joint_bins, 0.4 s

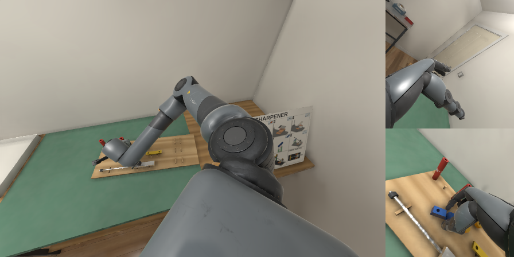R joints 68 53 -101 104 33 -70 121, 588 -172 866, 0 1 -100, 85 -53 0, 18, tips 17 23 124, 26 70 125, 6 44 74, -13 40 66. L joints -46 80 68 136 -122 34 -40, 485 277 1347, 74 -67 -2, -66 -74 11, 96, tips 17 13 122, 29 -106 123, 6 -107 125, -18 -107 121. Torso joints 723. Base. Head -57 48. Camera 93 -66 1477, 37 -56 -74, -83 -55 0

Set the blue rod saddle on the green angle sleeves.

128 128 128 128 128 128 128 22 127 133 128 127 123 128 128 128 128 128 128 128 128 128 128 128 128 128 128 255 128 128 128 128 128 128 128 128 128 128 128 128 128 128 128 128 128 128
